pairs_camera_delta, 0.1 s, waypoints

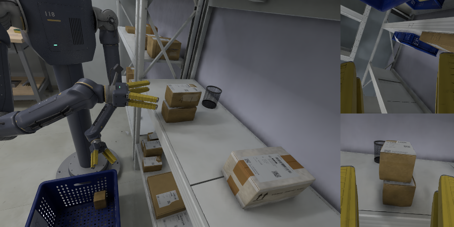R -67 -78 612, 93 -5 37, 33 58 -75, 110. L -403 320 957, 53 74 -41, 53 9 84, 110. Camera 1395, 15 -81 -56

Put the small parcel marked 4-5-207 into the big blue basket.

R: position x=+0 y=+0 z=+0 rotation rx=+0.0 ry=+0.0 rz=+0.1 grip=-1 | L: position x=+21 y=-11 z=+13 rotation rx=+0.9 ry=-4.6 rz=-3.2
